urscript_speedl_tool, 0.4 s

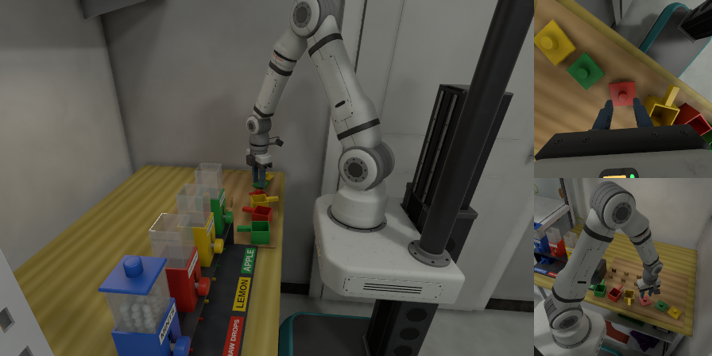R -21 473 948, 1 100 -1, 56 -1 -83, 35. Base. Camera 549, 1 43 90, 100 -2 0

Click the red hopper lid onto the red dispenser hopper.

speedl(in_tool([-0.006, -0.002, 0.067, 0.00, 0.00, 0.00]), a=5)
rq_move(173)
set_base([0.000, 0.000, 0.000])
